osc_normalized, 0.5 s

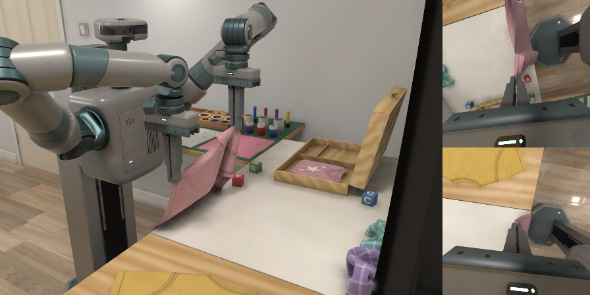R 422 -211 163, 0 1 -100, -100 0 0, 3. L 455 41 235, 0 0 -100, -99 11 0, 5. Base. Camera 980 -897 549, -49 80 -33, 85 52 -1

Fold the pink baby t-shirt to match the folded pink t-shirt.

[0.207, 0.001, -0.146, 0.000, 0.000, 0.000, 0.99, 0.289, -0.001, -0.201, 0.006, 0.000, -0.113, 0.91, 0.000, 0.000, 0.000]
